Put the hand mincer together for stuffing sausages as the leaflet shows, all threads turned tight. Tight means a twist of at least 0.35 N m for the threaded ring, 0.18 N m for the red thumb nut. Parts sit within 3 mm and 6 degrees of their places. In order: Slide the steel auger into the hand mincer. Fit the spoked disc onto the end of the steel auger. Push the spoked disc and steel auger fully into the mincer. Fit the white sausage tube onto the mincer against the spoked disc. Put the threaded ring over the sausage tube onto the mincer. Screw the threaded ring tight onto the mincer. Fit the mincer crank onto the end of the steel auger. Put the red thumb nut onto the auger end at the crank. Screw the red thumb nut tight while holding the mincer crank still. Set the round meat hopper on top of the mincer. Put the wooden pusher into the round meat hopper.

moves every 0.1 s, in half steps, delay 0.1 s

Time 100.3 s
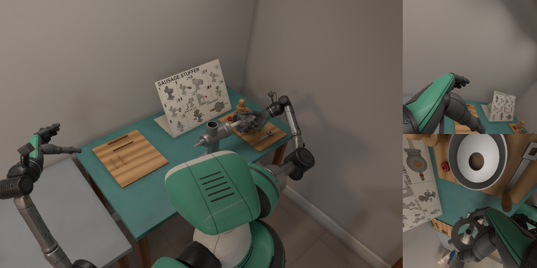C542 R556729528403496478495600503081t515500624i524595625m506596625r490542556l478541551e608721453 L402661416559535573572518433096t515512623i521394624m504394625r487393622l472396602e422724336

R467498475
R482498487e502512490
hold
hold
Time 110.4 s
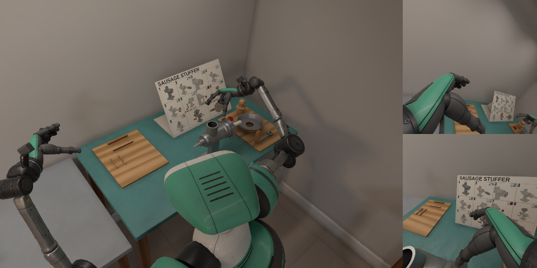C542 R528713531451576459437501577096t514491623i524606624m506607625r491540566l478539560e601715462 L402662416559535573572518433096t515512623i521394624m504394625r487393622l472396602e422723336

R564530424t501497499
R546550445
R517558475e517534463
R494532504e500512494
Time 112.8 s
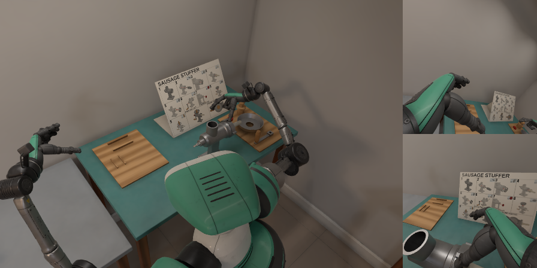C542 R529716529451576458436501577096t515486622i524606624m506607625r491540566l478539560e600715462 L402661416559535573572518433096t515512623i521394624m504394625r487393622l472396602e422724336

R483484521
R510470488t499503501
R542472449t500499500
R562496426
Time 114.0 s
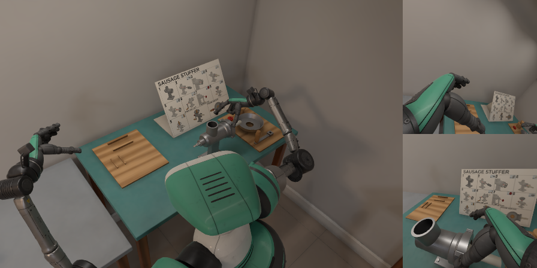C542 R534717523450576459437501577096t515486622i524606624m506607625r491540566l478539560e604718458 L402661416559535573572518433096t515512623i521394624m504394625r487393622l472396602e422724336

R458506555t500503501
R467504543t500504501
R483482523t498506501
R510468488
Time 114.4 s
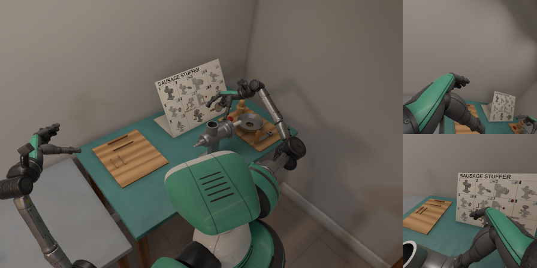C542 R526716533451576458436501577096t516487623i524606624m506607625r491540566l478539560e598712465 L402662416559535573572518433096t515512623i521394624m504394625r487393622l472396602e422724336

R540474447t499500500
R560496426t500498500
R564528424e542562437
R546536443
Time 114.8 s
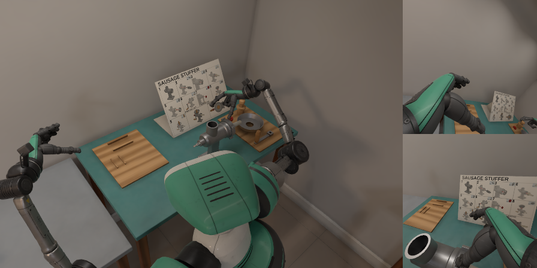C542 R535714522450577459437500578096t515489623i524606624m506607625r491540566l478539560e606721455 L402661416559535573572518433096t515512623i521394624m504394625r487393622l472396602e422724336

R521522473t500499500
hold
hold
hold
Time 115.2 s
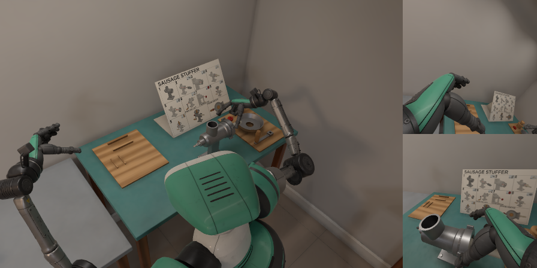C542 R539718517450577459437500578096t515487623i524606624m506607625r491540566l478539560e608725451 L402661416559535573572518433096t515512623i521394624m504394625r487393622l472396602e422724336

hold
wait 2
R498524500
R496542502
R487510516
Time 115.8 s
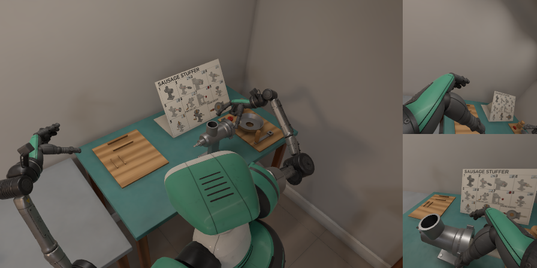C542 R539721517451577459437501577096t515487623i524606624m506607625r491540566l478539560e608725450 L402661416559535573572518433096t515512623i521394624m504394625r487393622l472396602e422724336

R475468531t500502501
R463460545t499505502
R458474553t499505502
R456496555t499505502
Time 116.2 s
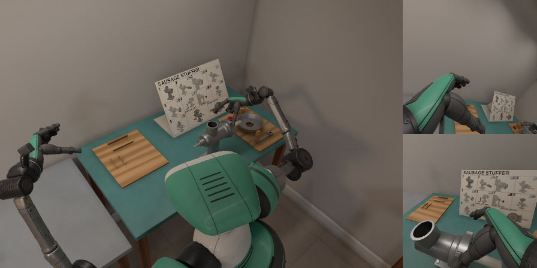C542 R533717524451576459437501577096t516485622i524606624m506607625r491540566l478539560e604718459 L402661416559535573572518433096t515512623i521394624m504394625r487393622l472396602e422724336

R460508551
R475494533t499505501
R494474506t498506502
R525470467t499503501e513522484
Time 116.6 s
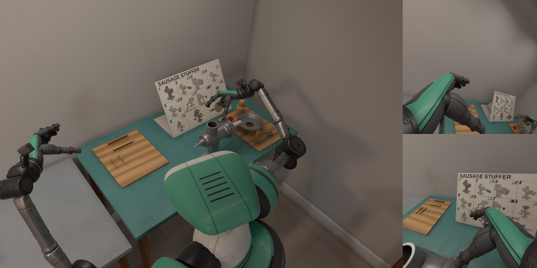C542 R526716533451576458436501577096t515489623i524606624m506607625r491540566l478539560e599712464 L402662416559535573572518433096t515512623i521394624m504394625r487393622l472396602e422724336

R552482434t500499500e533548459
R564512422t501496499e542560441
R558540430498500500500e538558437
R531556459e523544453
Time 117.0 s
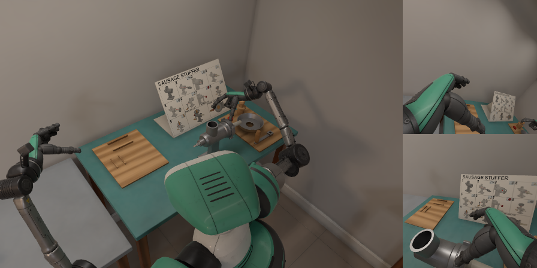C542 R536715520450577459437500578096t515489623i524606624m506607625r491540566l478539560e607724453 L402661416559535573572518433096t515512623i521394624m504394625r487393622l472396602e422724336

R504550490t500499500
R485510516
R475470531
R465462545t498505502
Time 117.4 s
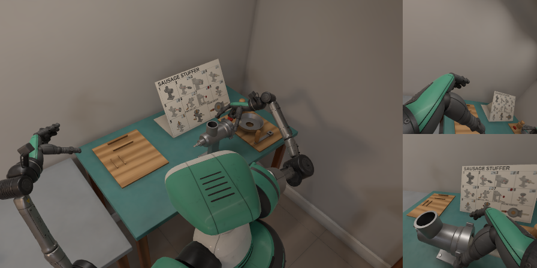C542 R537721519450576458437501578096t517483622i524606624m506607625r491540566l478539560e606723454 L402661416559535573572518433096t515512623i521394624m504394625r487393622l472396602e422724335

R458474553t498505502
R456496555t498506502
R460508551
R475494533
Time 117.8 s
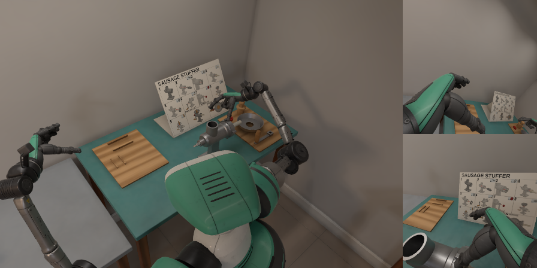C542 R528717530451576458436501577096t516486622i524606624m506607625r491540566l478539560e600714463 L402661416559535573572518433096t515512623i521394624m504394625r487393622l472396602e422724335

R494474506t498505501
R525470467t500502500e512520488
R552480434t501498499e531550461
R564512422e540562443
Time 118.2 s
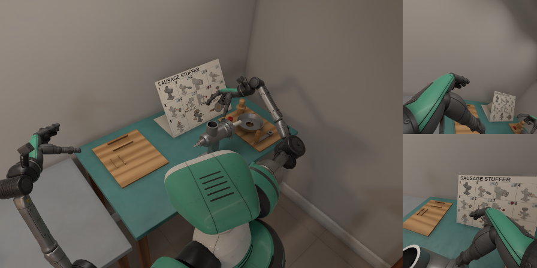C542 R529713528450576458437501578096t514491624i524606624m506607625r491540566l478539560e602718460 L402662416559535573572518433096t515512623i521394624m504394625r487393622l472396602e422724336

R558540430e536560439
R533556459
R506552490t500499500
R484510514
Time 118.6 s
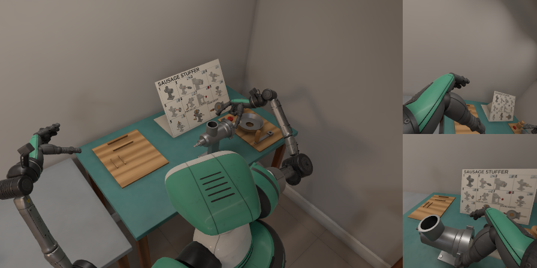C542 R539721516450576459437501578096t515488623i524606624m506607625r491540566l478539560e607727450 L403661416559535573572518433096t515512623i521394624m504394625r487393622l472396602e422724336

R475468531
R465460545
R458474553t499505501
R456496555t499505502
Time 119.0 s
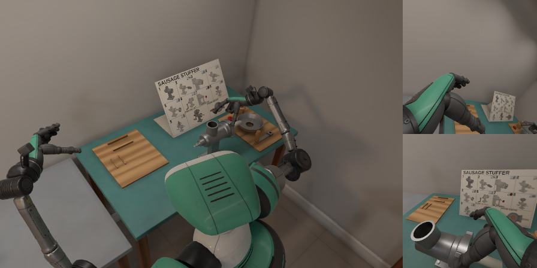C542 R533717524450576458437501577096t515485622i524606624m506607625r491540566l478539560e603719459 L402661416559535573572518433096t515512623i521394624m504394625r487393622l472396602e422724336

R460510551
R475494533t499505502
R494474506
R525470467
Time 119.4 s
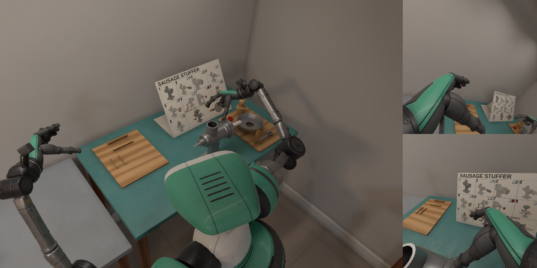C542 R526715532451576458437502577096t515489623i524606624m506607625r491540566l478539560e599713464 L402662416559535573572518433096t515512623i521394624m504394625r487393622l472396602e422724336

R552480434t500499500
R564512422t500498499
R558542430
R533556459
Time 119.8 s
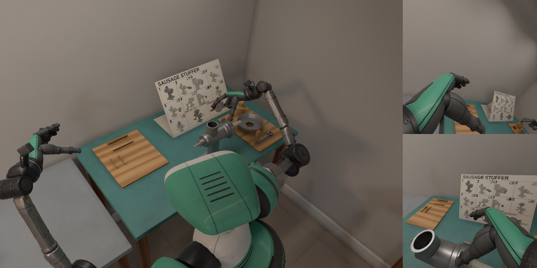C542 R536715519450576459437501578096t515489623i524606624m506607625r491540566l478539560e607723453 L402661416559535573572518433096t515512623i521394624m504394625r487393622l472396602e422724336

R506550490t500499500
R484510514
R473468533
R463460545t500505502e469468549
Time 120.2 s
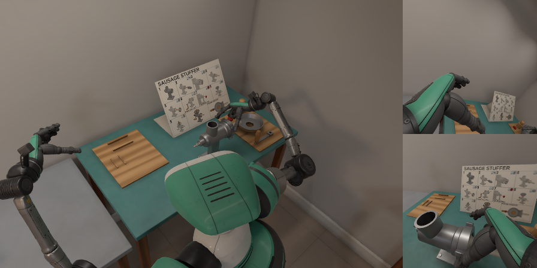C542 R537721518450576458437501578096t515483621i524606624m506607625r491540566l478539560e607722453 L402661416559535573572518433096t515512623i521394624m504394625r487393622l472396602e422724336

R458474551t500506502
R456496555
R460510551t500505501
R475494533t499505501
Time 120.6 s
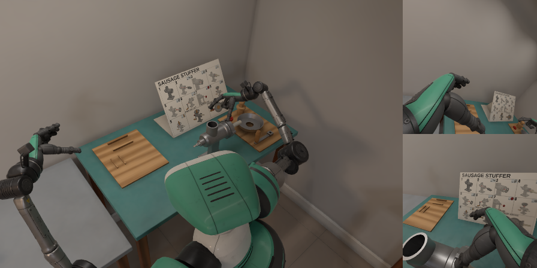C542 R528717529451576458436502577096t516486622i524606624m506607625r491540566l478539560e600714463 L402661416559535573572518433096t515512623i521394624m504394625r487393622l472396602e422724336

R494474506
R525468467t499501500
R552482434t500498500
R564512422t500497500e542560441
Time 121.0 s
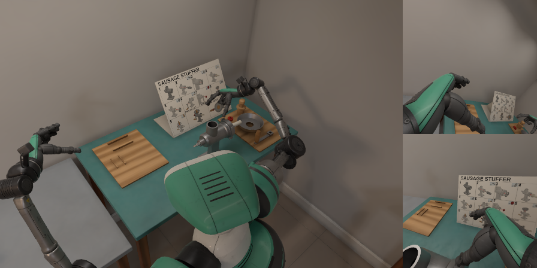C542 R529713528450576458437501577096t515491623i524606624m506607625r491540566l478539560e603716460 L402662416559535573572518433096t515512623i521394624m504394625r487393622l472396602e422724336

R558540430e536564437
R533556459e523546453
R506552490
R485510516
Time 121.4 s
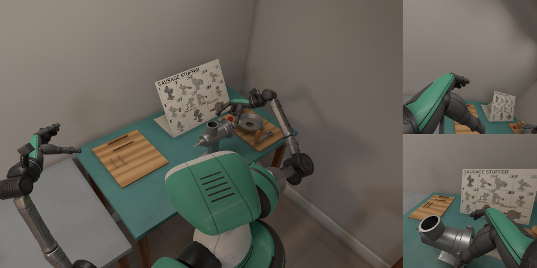C542 R539721516450576459437501578096t515488623i524606624m506607625r491540566l478539560e608726450 L402661416559535573572518433096t515512623i521394624m504394625r487393622l472396602e422724336

R473470533
R463462545
R458474553t498506502
R456496555
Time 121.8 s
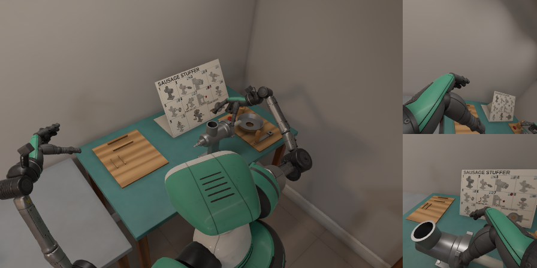C542 R532717523450576458437501577096t516485622i524606624m506607625r491540566l478539560e603718459 L402661416559535573572518433096t515512623i521394624m504394625r487393622l472396602e422724336

R460508549t499505502
R475494531
R494474508t499505501
R525470467t499502500e512522486
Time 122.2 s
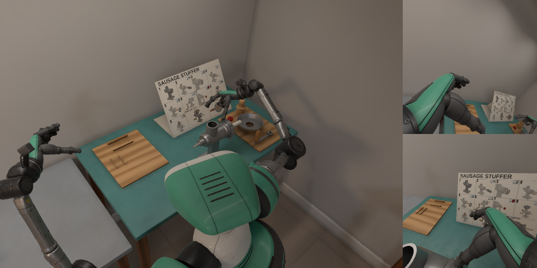C542 R525716532451576458437502577096t515490624i524606624m506607625r491540566l478539560e599712464 L402662416559535573572518433096t515512623i521394624m504394625r487393622l472396602e422724336

R552482434t500498499e531548461
R564510424e540560443
R558536430t501497500e538558437
R535532457
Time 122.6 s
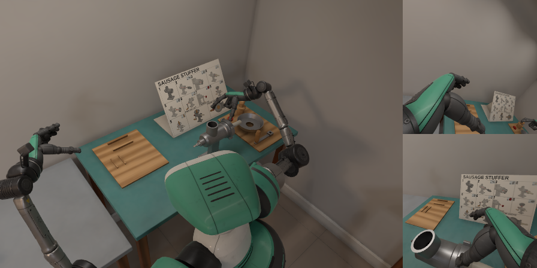C542 R536715519450576459437501578096t515489623i524606624m506607625r491540566l478539560e606724453 L402661416559535573572518433096t515512623i521394624m504394625r487393622l472396602e422724336

hold
hold
hold
R500500498
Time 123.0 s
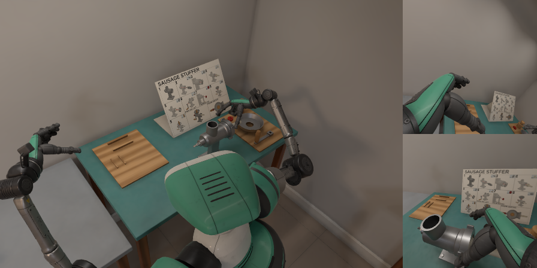C542 R539718516450576459437501578096t515488623i524606624m506607625r491540566l478539560e607726451 L402662416559535573572518433096t515512623i521394624m504394625r487393622l472396602e422724336

hold
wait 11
R500504500
R500524502
R496538508
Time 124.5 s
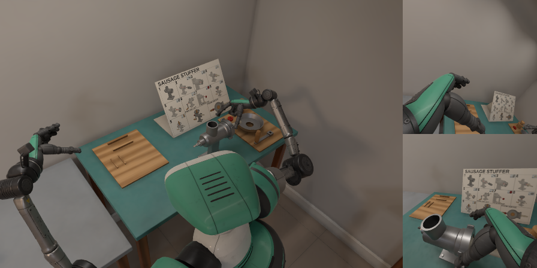C542 R538718516450576459437501578096t515488623i524606624m506607625r491540566l478539560e607726451 L402661416559535573572518433096t515512623i521394624m504394625r487393622l472396602e422724336

R487508520
R475468533
R463460545
R458474553t498505502
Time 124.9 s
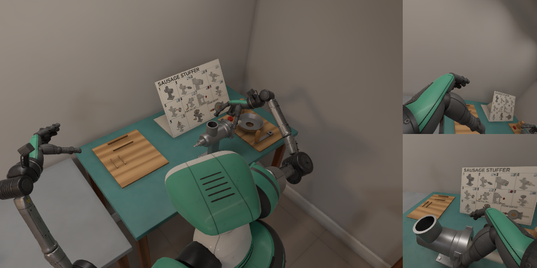C542 R535718521450576458437501577096t516484622i524606624m506607625r491540566l478539560e605721456 L403661416559535573572518433096t515512623i521394624m504394625r487393622l472396602e422724336

R456496555502500500500t498505502
R460510549t498505502
R475494531t498506502
R494474508
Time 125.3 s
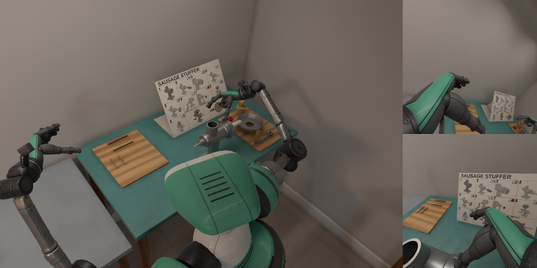C542 R526717532451576458436501577096t515486623i524606624m506607625r491540566l478539560e599713464 L402661416559535573572518433096t515512623i521394624m504394625r487393622l472396602e422724336

R525468467
R552482434t501498499
R564512424t501497499
R558540430
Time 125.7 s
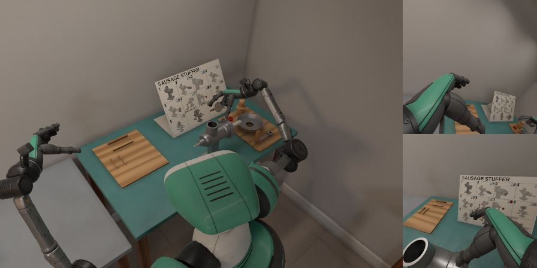C542 R532713523450577459437500578096t514490624i524606624m506607625r491540566l478539560e605719456 L402662416559535573572518433096t515512623i521394624m504394625r487393622l472396602e422724336

R533556459
R506552490e507524480
R484510514
R475468531
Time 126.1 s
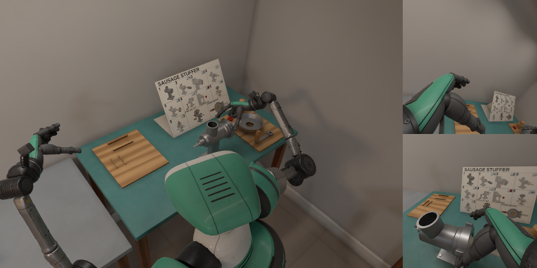C542 R538723517450576459437501578096t516485622i524606624m506607625r491540566l478539560e608725451 L402661416559535573572518433096t515512623i521394624m504394625r487393622l472396602e422724336

R463460545
R458474553t499505502
R456496555t499505502
R460510549
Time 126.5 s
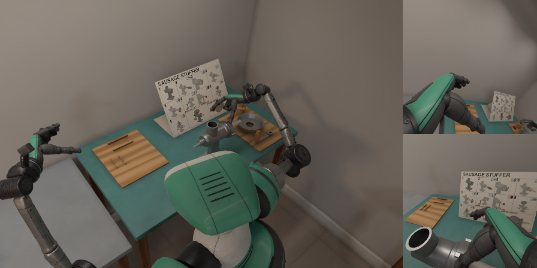C542 R531716525451576459436501577096t515485622i524606624m506607625r491540566l478539560e603718459 L402661416559535573572518433096t515512623i521394624m504394625r487393622l472396602e422724336

R475496533t499507502
R492472510t499513504
R521470473t498516505e510520488
R550484436t500504501
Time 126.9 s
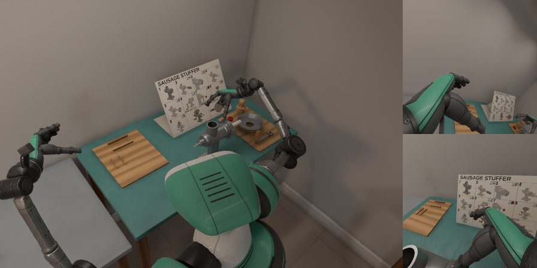C542 R526714531451577459437501577096t515490623i524606624m506607625r491540566l478539560e600714463 L402662416559535573572518433096t515512623i521394624m504394625r487393622l472396602e422724336

R564512422500500500500t500497500
R560540428
R535554457t500497499
R506550490
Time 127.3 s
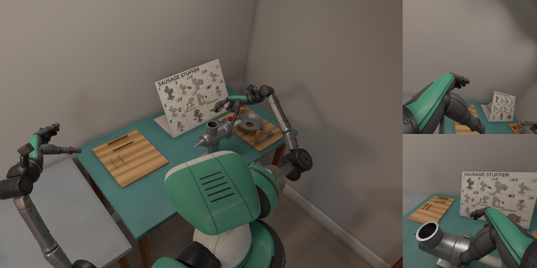C542 R538718517450577459437501578096t515489623i524606624m506607625r491540566l478539560e608725450 L403661416559535573572518433096t515512623i521394624m504394625r487393622l472396602e422724336

R484512514e490500512
R475472531
R465460543t498506502
R459472547
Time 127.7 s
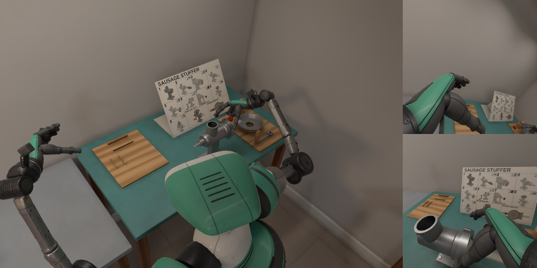C542 R535718520451577459437501577096t515486622i524606624m506607625r491540566l478539560e605721456 L403661416559535573572518433096t515512623i521394624m504394625r487393622l472396602e422724335

R465488541t500501500
R473500533
R481506527
R485510520
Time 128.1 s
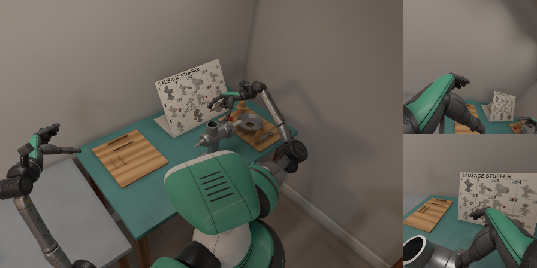C542 R527716529451576458436501577096t515487622i524606624m506607625r491540566l478539560e600715462 L402661416559535573572518433096t515512623i521394624m504394625r487393622l472396602e422724336

R485512518t499502501
R485514518t497506502
R488512514t496510503
Rt495515505
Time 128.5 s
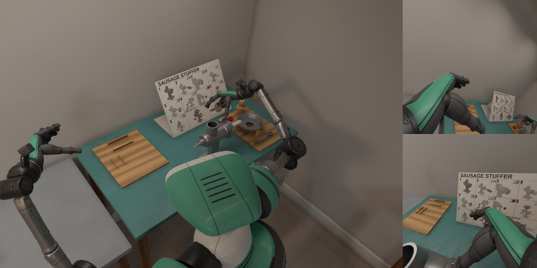C542 R525718532451576458436502577096t519477619i524606624m506607625r491540566l478539560e599713464 L403661416559535573572518433096t515512623i521394624m504394625r487393622l472396602e422724336

Rt494517506
Rt493518506
Rt493520506
Rt493523507
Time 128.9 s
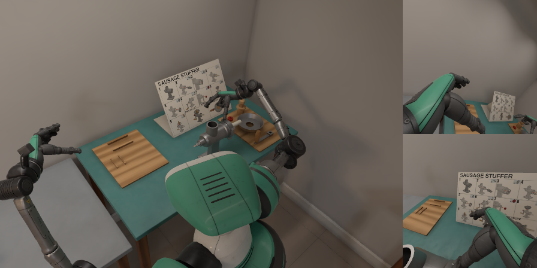C542 R525718532451576458436502577096t518477619i524606624m506607625r491540566l478539560e599713464 L403661416559535573572518433096t515512623i521394624m504394625r487393622l472396602e422724336

Rt493525507
Rt493526507
Rt493526507
Rt493526506
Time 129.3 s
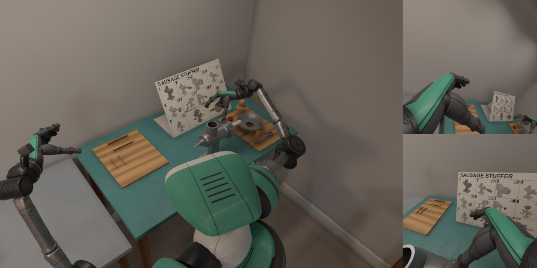C542 R525718532451576458436502577096t516483621i524606624m506607625r491540566l478539560e599713464 L403661416559535573572518433096t515512623i521394624m504394625r487393622l472396602e422724336

Rt493526506
R496504506t496516504i500494501m500497500
R500488506t499507502i500489501m500491500
R502468502502498502500t500504502i500486501m500488500
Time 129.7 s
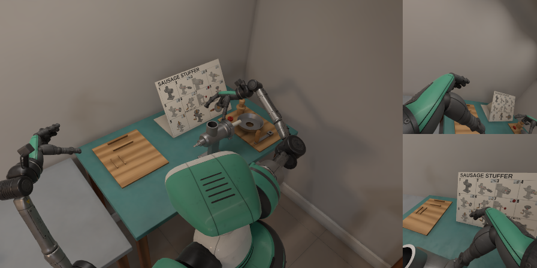C542 R525717532451576458436502577096t515484622i523602625m506605625r491540566l478539560e599712464 L403661416559535573572518433096t515512623i521394624m504394625r487393622l472396602e422724335

R497454470502490504500i500488500m500488500
R494446434502484506500t500497499i500488500m500488500e508518490
R491446412504484510500i500489500m500488500e519522479
R485448404506488512500i500495500m500488500e529520469
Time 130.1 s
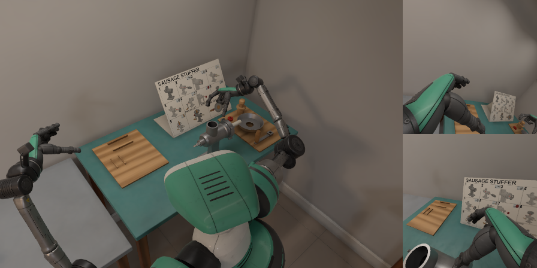C542 R524708523452576455431499572084t515488623i523585625m506589625r491540566l478539560e600715462 L402661416559535573572518433096t515512623i521394624m504394625r487393622l472396602e422724336

R481452403506490514500i500496500m500495500e527528467
R479452403509492518500t500506502i500499500m500501500e521532469
R479450403509494518500t500515503i500496499m500498499r500500499l501500499e517532471
R481448401509494520500t500507501i500499500m500497500r499500500l501500500
